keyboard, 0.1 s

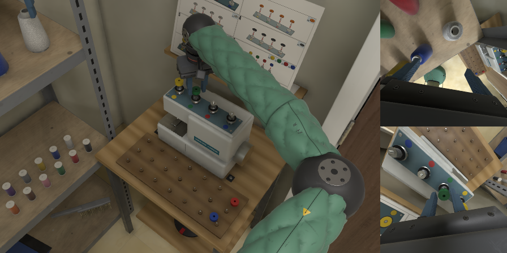R 34 739 744, 0 100 0, -96 0 -29, 33. L -413 455 696, 0 100 0, 100 0 7, 110. Camera 1715, 2 78 63, 100 -2 0

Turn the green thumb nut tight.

R> x7
